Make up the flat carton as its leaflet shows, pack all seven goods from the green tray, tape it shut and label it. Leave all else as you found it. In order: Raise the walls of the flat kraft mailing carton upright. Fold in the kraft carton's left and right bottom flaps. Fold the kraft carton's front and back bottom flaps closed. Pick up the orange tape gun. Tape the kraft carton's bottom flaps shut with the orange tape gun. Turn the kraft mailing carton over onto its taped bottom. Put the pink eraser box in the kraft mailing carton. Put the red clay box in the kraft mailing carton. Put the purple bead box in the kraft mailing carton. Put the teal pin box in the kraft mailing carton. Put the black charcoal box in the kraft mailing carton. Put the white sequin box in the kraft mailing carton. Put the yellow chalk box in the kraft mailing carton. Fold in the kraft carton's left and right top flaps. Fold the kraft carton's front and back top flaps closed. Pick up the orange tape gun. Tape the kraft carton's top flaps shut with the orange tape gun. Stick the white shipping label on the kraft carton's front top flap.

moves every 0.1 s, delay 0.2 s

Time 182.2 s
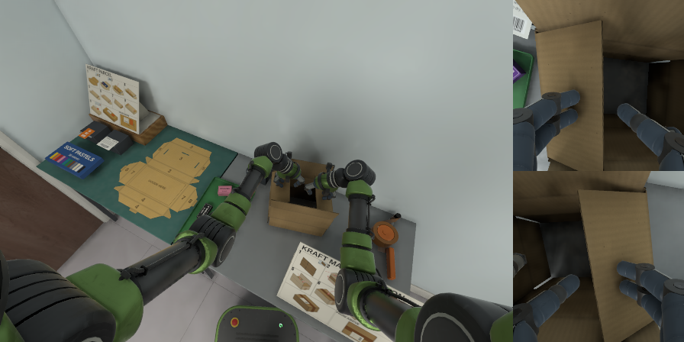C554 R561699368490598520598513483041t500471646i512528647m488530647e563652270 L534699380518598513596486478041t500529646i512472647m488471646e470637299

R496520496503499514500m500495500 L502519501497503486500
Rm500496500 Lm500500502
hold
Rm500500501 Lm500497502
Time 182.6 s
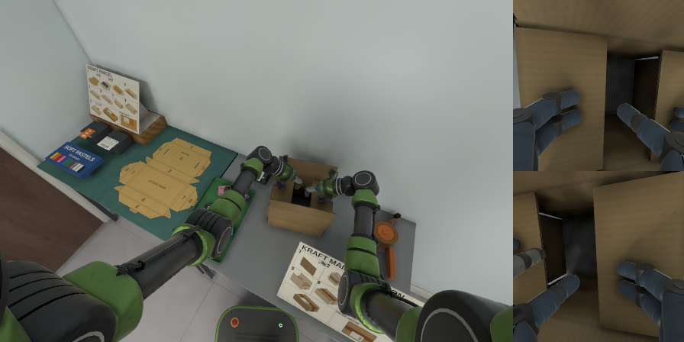C554 R559705367473593523594531484039t500471646i512528647m488526646e564652269 L535705380535593509591469473039t500529646i512472647m488475645e468635303

Rm500502501 Lm500496502
Rm500503502 Lm500495502
R506492497t500492500i500508500m500513501 L492491500
R516477495t500484500i500516500m500525501 L481476503m500494501
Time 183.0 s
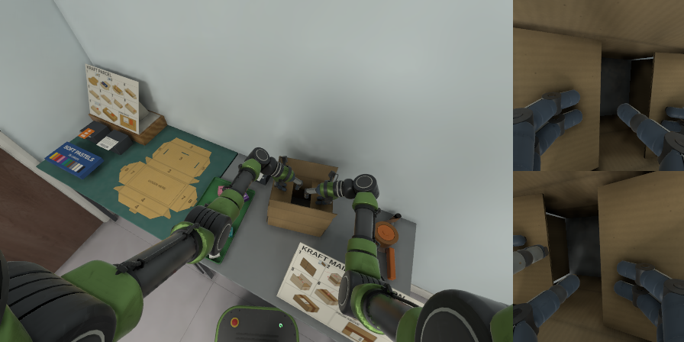C554 R559705366471593523593533485038t500471646i512528647m488524646e564652268 L535705380537593508590467473039t500529646i512472647m488476646e468635303

R523466494t500477500i500524500m500537499 L471459506
R522463494500500499500t500473500i500527500m500544496 L467447507501501500500m500493501
R516468496499500498500t500472500i500526500m500549491 L468443505504504501500
R508475499499500497500t500477500i500521500m500525497 L472445504510510502500m500500499
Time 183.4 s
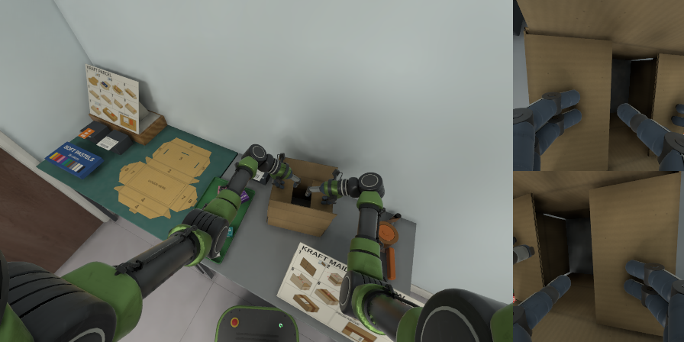C554 R562700365471593524593533485067t500457646i512541647m488541647e565652268 L531699381537593508590466473040t500529646i512472647m488473647e465637301

R502483501499500496500m500506501 L478455501518519503500m500502499
R497488503499501496500t500493499i500509499m500492504 L485468500528529504500m500503499
R494490504499501496500m500492504 L490480498535538505500
R492491504499501496500 L494489497540544507500
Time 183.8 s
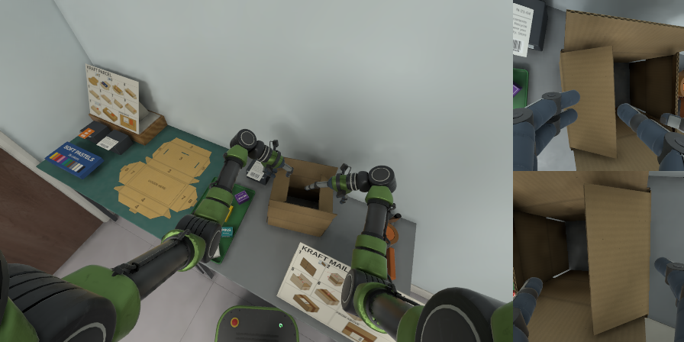C554 R567691365473594523594531484126t500427646i512570647m488582643e566652269 L523682383536592514588471462041t500529646i512472647m488470647e461639299

R492492504499501496500 L497494496542548508500
R492493504499501496500 L498497495542549509500
R492493504498501495500 L498499495541551509500
R491493504 L498501494540551510500
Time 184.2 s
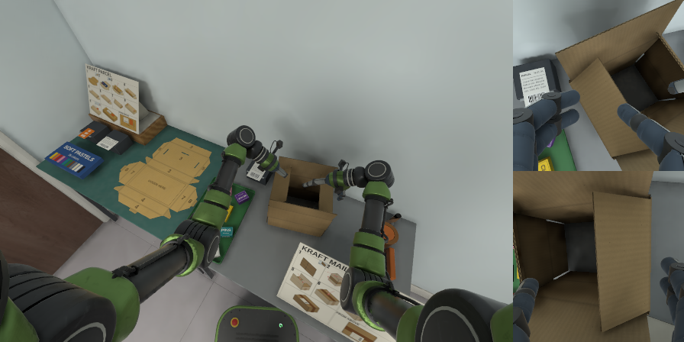C554 R565689366478595522595526483126t500425645i512574646m488575646e565652270 L520677383541585534562502422041t500529646i512472647m488472647e461641296

R491493504499501495500 L499501495540552511500
R491494504499501496500 L499501494539552512500
R491494504499501495500 L498501493538553514500
R491494504499501496500 L497500493538553515500
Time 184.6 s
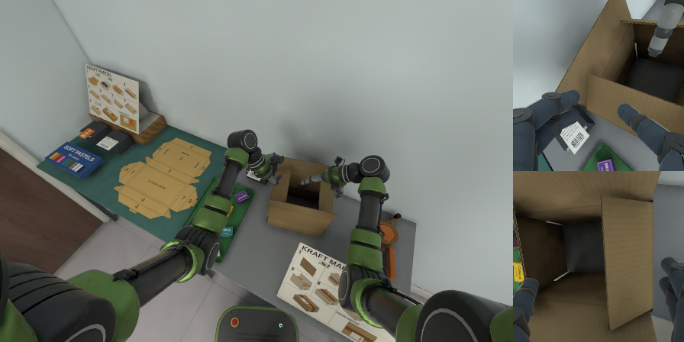C554 R562687368483596520596521481126t500425645i512574646m488574647e565651271 L520677382554572543510546412041t500529646i512472647m488472647e461643293

R491494504499501496500 L497499494537553515500
R491494504499501496500 L497499493536553516500
R491494504499501495500 L497498493535554517500
R490494504499501495500 L497497493535554517500
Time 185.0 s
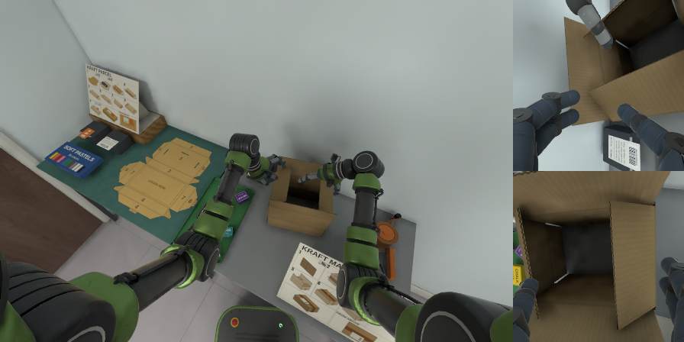C554 R560685370488597519597516480126t500425645i512574646m488574647e563651273 L520677381568564536458574448041t500529646i512472647m488472647e461645289

R491494504499501496500 L497497493535554518500
R491494504499501496500 L497497493534553518500
R491494504500501496500 L498497493533552519500
R491494504500501496500 L498497493532552520500
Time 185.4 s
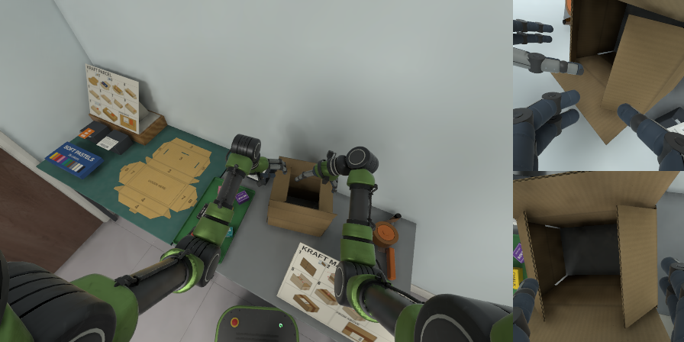C554 R557683371493598518597511479126t500425645i512574646m488574647e562650275 L519677378572567517431569521041t500529646i512472647m488472647e461647286

R491494503500501496500 L499497493531550520500
R492495503499501496500 L499497493530549520500
R492495502 L499497493528546519500
R492495502499500497500 L500497494527543519500
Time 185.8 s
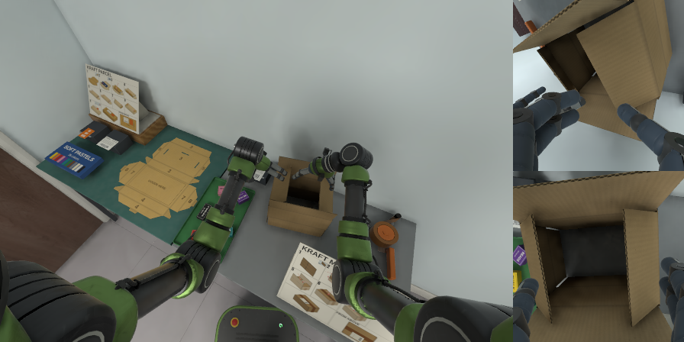C554 R555682373497598518597507478126t500425645i512574646m488574647e561650276 L519676376563577504444542572041t500529646i512472647m488472647e461648284

R493496502500500497500 L500497494525540518500
R493496502500501497500 L500498494523536518500
R494496502500501497500 L500498494521533517500
R494496502 L500498495519530516500
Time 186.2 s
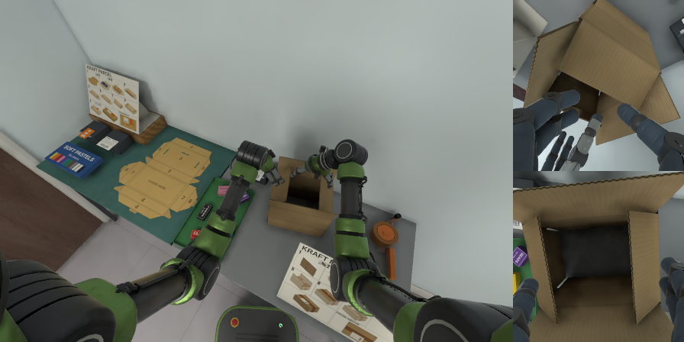C554 R553681374501599517597503477126t500425645i512574646m488574647e560649277 L519676375547589502482507598041t500529646i512472647m488472647e461649281

R496496501500500498500 L500498495515524512500
R497498500 L500499497509515508500
hold
L500499499502502501500
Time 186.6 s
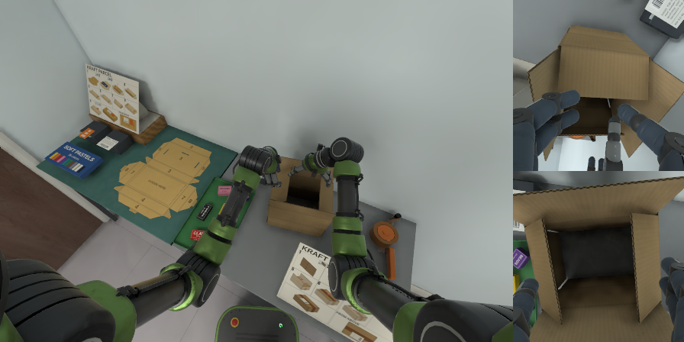C554 R551680375504599517597500476126t500425645i512574646m488574647e559649279 L519675373530595509520485597041t500529646i512472647m488472647e461650277

hold
hold
Lm500499500
Lt500511502i500489502m500489502
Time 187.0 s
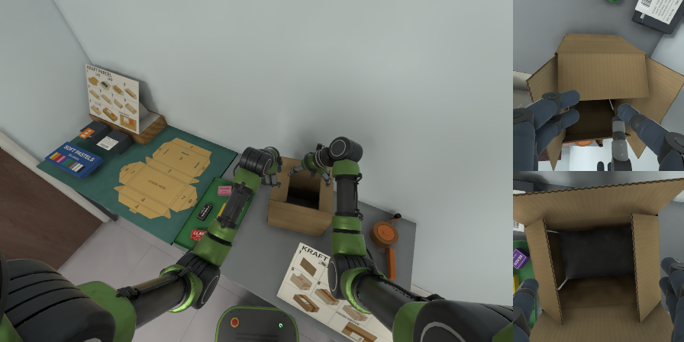C554 R551680375504599517597500476126t500425645i512574646m488574647e559649278 L519675373529595510523483596041t500529646i512472647m488472647e461650277

Lt500536500i500468500m500467500
Lt500558491i500446493m500446493
Lt500561480i500443486m500443486
Lt500542480i500454481m500455481
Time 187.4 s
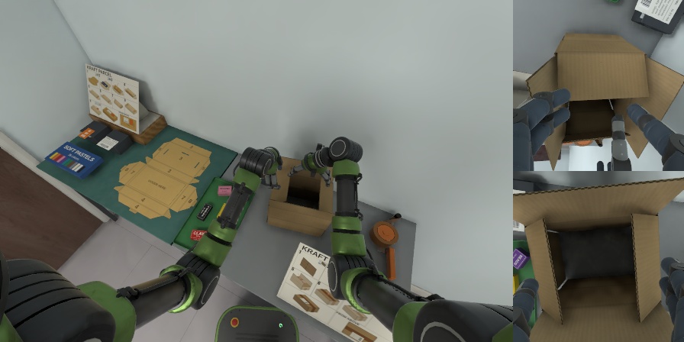C554 R551680375504599517597500476126t500425645i512574646m488574647e559649278 L519675373529595510523483596079t500550648i512454649m488453649e461650277

Lt500521486i500474485m500474485
Li500488491m500488491
hold
R499501499
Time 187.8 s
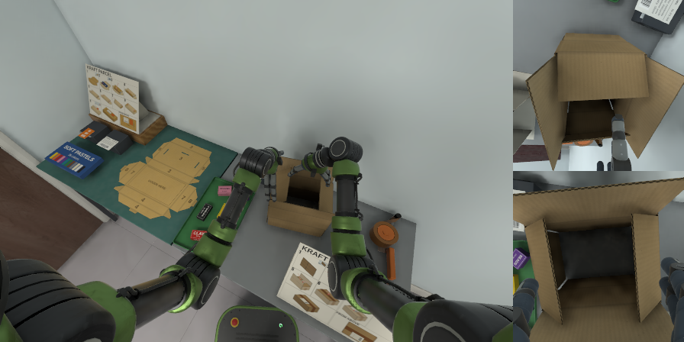C554 R551680375504599517597500476126t500425645i512574646m488574647e559649278 L519675373529595510523483596126t500601628i512401631m488400631e461650277

R497514501500502500500
R494529502
R494542502500502500500
R496547501 L500502499
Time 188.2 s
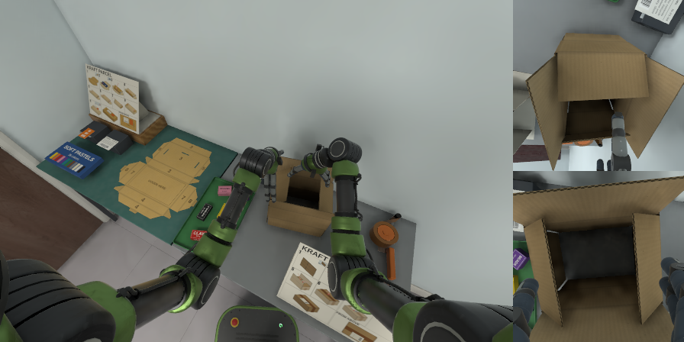C554 R550683375504599516597500475126t500425645i512574646m488574647e558649278 L519675373529595510523483596126t500602627i512398629m488398629e461650277

R501546500 L504513499500501500500
R504543500 L508526499500502500500
R507538501 L508536498
R508533501 L506538500500502500500
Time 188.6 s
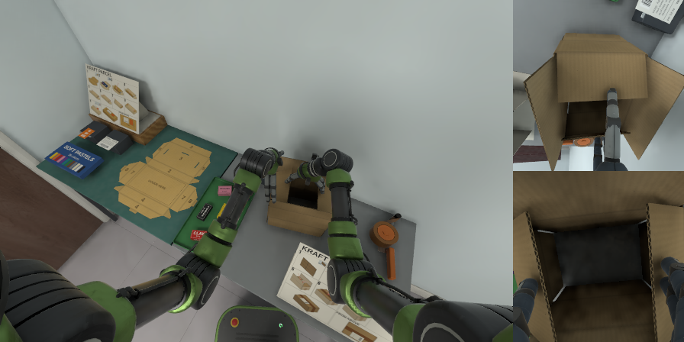C554 R549696376505599516597500475126t500424645i512574646m488575646e558650277 L520677373529595510524483596126t500602627i512398629m488398629e461650277

R507523501t500501501m500498501 L505529506
Rt500502501 L505516514
L506506520
L507502523
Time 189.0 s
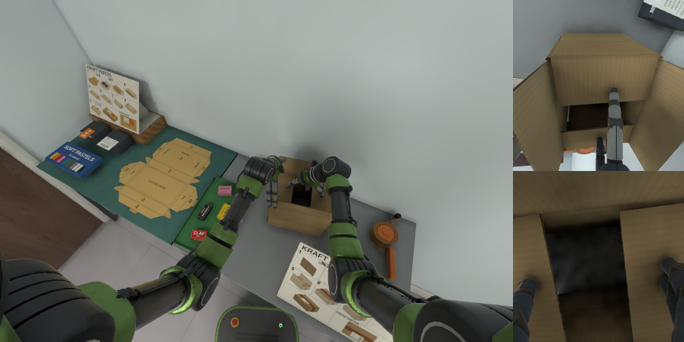C554 R552706377505599516597500475126t500423645i512574646m488574647e559650277 L522688375529595509526483595126t500602627i512398629m488398629e461651277

Rt500503501 L508502524
L508503523500500500500
L507507520495500501500
Rt500503501 L505512514490500503500
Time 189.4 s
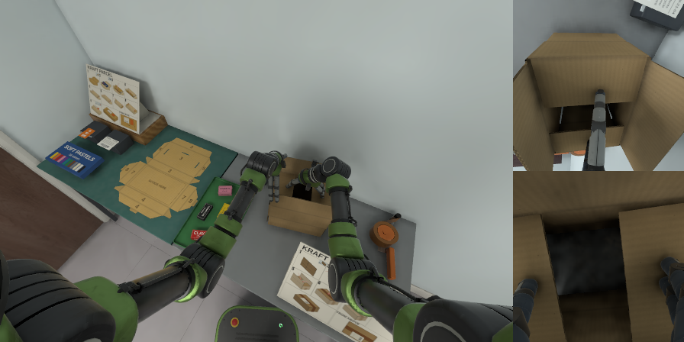C554 R552706378505598517597499475126t500424645i512574646m488574647e559650278 L524689382529595509526484595126t500602627i512397628m488398629e464648283

L503516506488499503500i500502501
Rt500503501 L501518498488499503500i500502502
Rm500498500 L498521491
Rt500503502 L497523486495500502500
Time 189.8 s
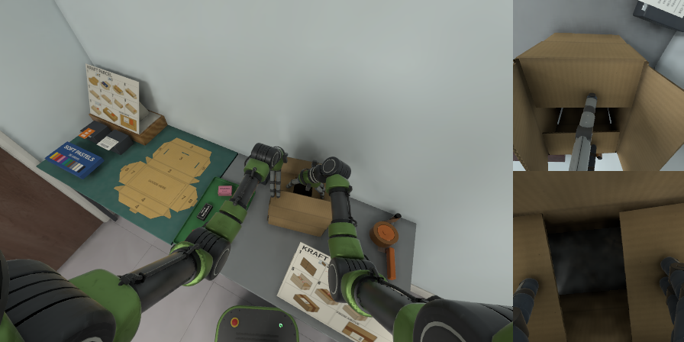C554 R552706377505598517597499474126t500424645i512574646m488575646e559650277 L525693386526596498526495596126t500603626i512398628m488398629e468642293

Rm500497501 L496529484t500499501i500503502
R501502499500500500500 L496534486i500504503
L497539489t500496504i500504503
R501503502t500504501 L497543490492500502500t500493507
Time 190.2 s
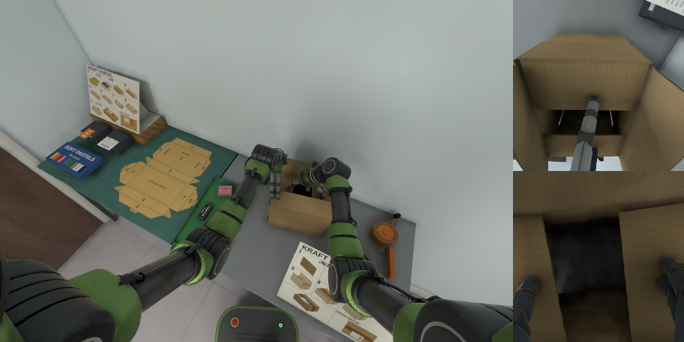C554 R552706378505598517597500474126t500424646i512574646m488574646e559650279 L525695386526596500526493596126t500608622i512398629m488397629e468643293

L497546490t500490509
L497550488t500488511
L496553487t500486513
L497548489t500485513
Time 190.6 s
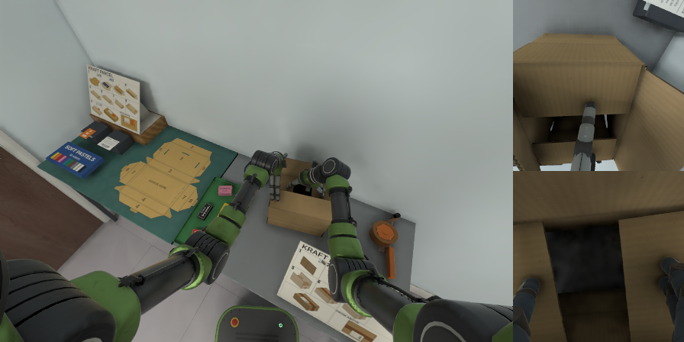C553 R552706378505598517597500474126t500426646i512574646m488574646e559650279 L525698387527596504526488596126t500610619i512396627m488397629e467644291

Rt500501500 L496547486t500483513
Lt500482514i500506505
R500501501t500500501 L500501501500500500500t500482514i500507505
Rt500499500 Lt500486510i500508506
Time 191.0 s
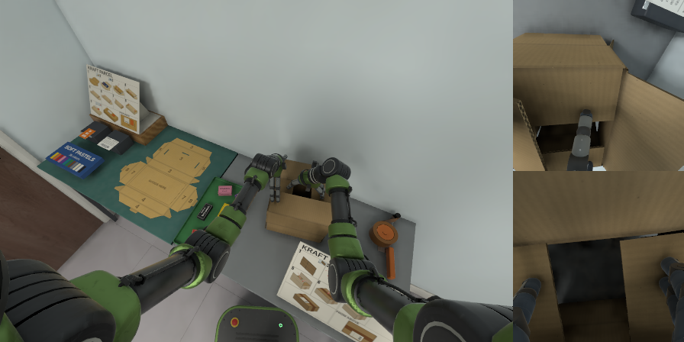C554 R552707378505598517597499474126t500427646i512574646m488574646e559650279 L526702388528596506525486596126t500609621i512394626m488397628e467644291

Rm500496502 Lt500492505
Rt500498499 Lt500501500
Lt500508495
Rm500496502 Lt500510493
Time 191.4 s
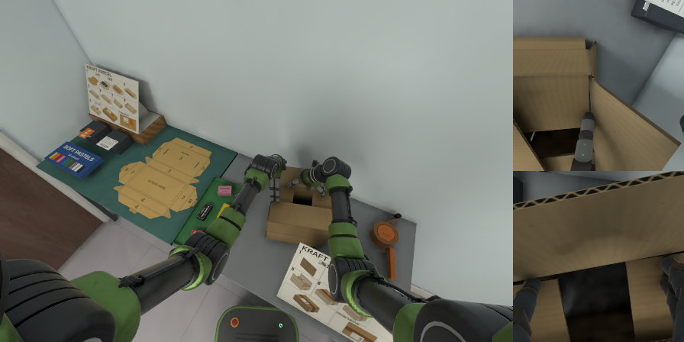C554 R552706377505598517597499475126t500426646i512574646m488575646e559650277 L526702386528596506525486596126t500592634i512400630m488397628e467644288

Li500501501
hold
L499501497499499500500
L498501490495496501500i500501501
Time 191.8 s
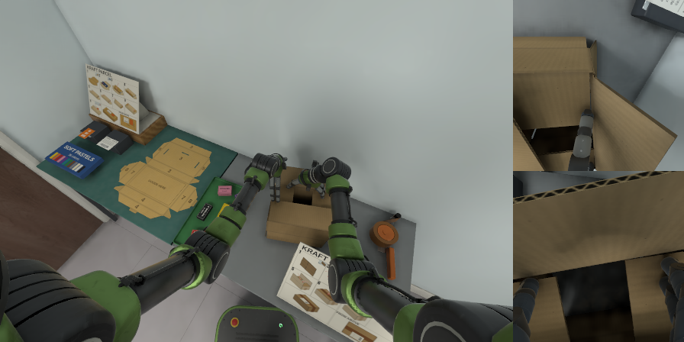C554 R552706377505598517597499474126t500425645i512574646m488574647e559650277 L526701387528596506525487596126t500601628i512399630m488397628e467644289

Rm500496501 L497501484491493501500i500500501
L496499479489492502500i500499500
L496496478491494501500
L496492478495496501500i500502501
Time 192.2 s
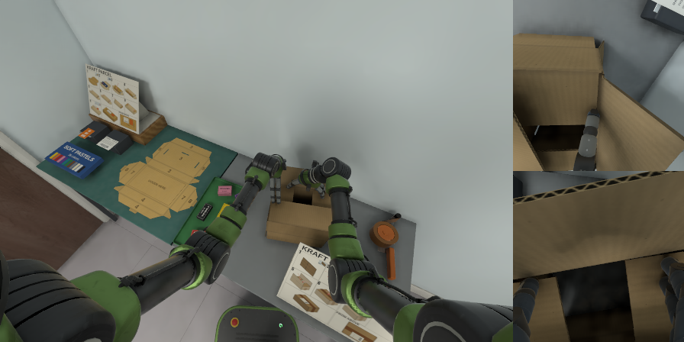C554 R552706377505598517597499474126t500425645i512574646m488574647e559650277 L525701384527596500521494598126t500601628i512398629m488397628e467644289

L496489479
L495489478t500502498
L495488478
L495489477
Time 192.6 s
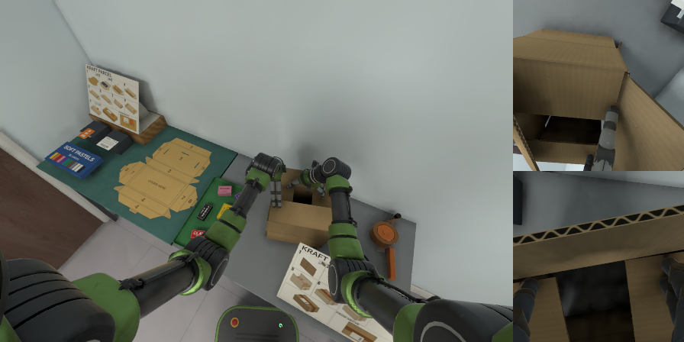C554 R552706377505598517597499474126t500425645i512574646m488574646e559650277 L524698376526597496517500599126t500602628i512399629m488397628e466646285

L496489477t500503498i500499499
L496492476
L496494479t500502498i500498499
L497496485t500499501
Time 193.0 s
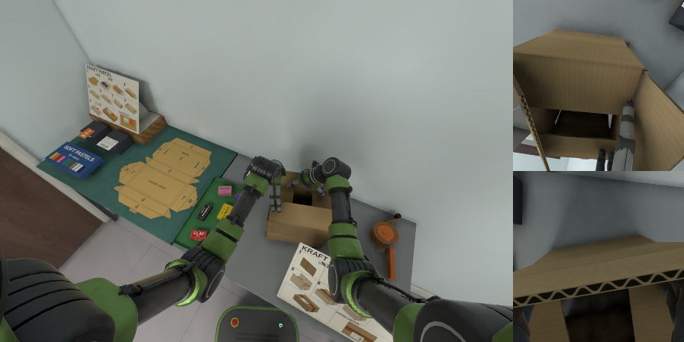C554 R552706377505598517597499474126t500425645i512574646m488574646e559650277 L523695370526597496516500599126t500605625i512399630m488397628e464649280

hold
Lt500497502
Lt500497503
Lt500496503
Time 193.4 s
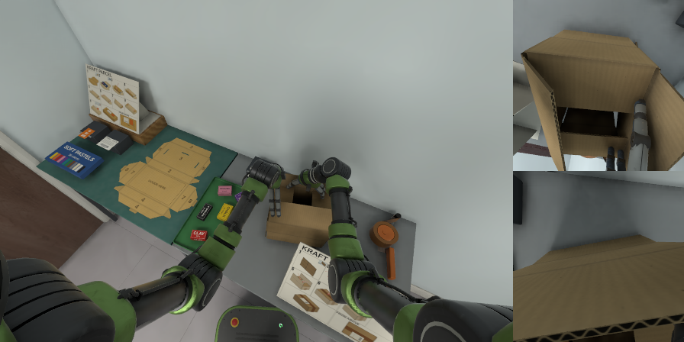C554 R552706377505598517597499474126t500424645i512574646m488574646e559650277 L522694366526597496517500599126t500606624i512397629m488397628e462650276

hold
R499501499501500500500t500506500i500494500m500492500 L500502498501500500500
R499501498506500499500t500512500i500487500m500487500 L501509495504500499500
R499501497510500499500t500513500i500488500 L501516491508500499500
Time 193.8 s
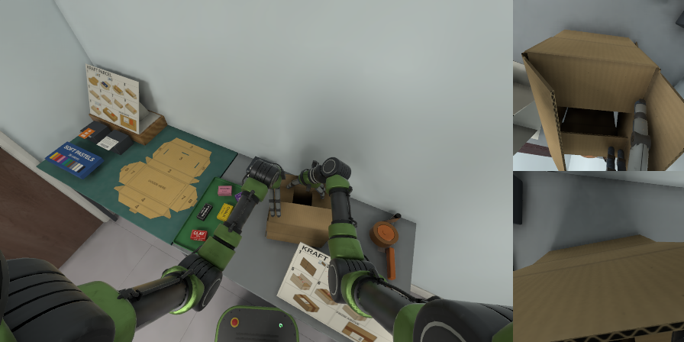C554 R552706377505598517597499474126t500425645i512574646m488574646e559650277 L522694366526597496517500599126t500601628i512397629m488397628e462650276

R499501496514500498500t500510501i500496500m500492502 L500521488512500498500t500501499
R499502496515500498500t500517503i500490502m500485503 L499523487515500497500t500502498
R499502496515501498500t500529502i500479502m500474503 L499522488515500497500
R499502496513501498500t500536500i500473501m500469502 L499521491513500498500t500503498
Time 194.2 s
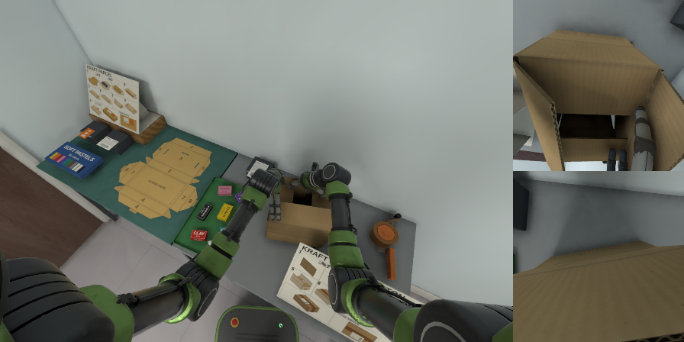C554 R552706377507596527597500475113t500435645i512562647m488567646e558652272 L523698364527596505516490598126t500601628i512397629m488397628e460652271

R499501496t500528498i500478499m500474500 L499518494509500498500t500503497
R499498496t500509499i500494499m500490500 L500516496506500499500t500502498
R497487491t500491501i500507500m500504500 L500511497503500499500
R496475485t500491500i500502499m500500499
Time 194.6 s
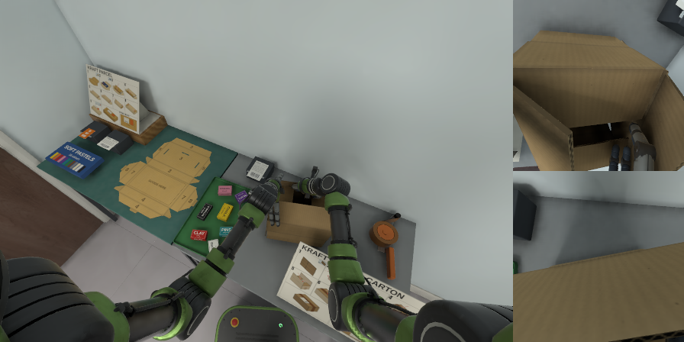C554 R552707376509592539597502474050t500470646i512536648m488538648e557654264 L522703363530593521516473595126t500603627i512397629m488397628e456655263

R495464481t500486499i500509498m500509498 L499507497
R496467484t500479498i500516498m500517498
R498478490t500473498i500523498m500520499 Lt500502498
Rt500476497i500514500m500514500
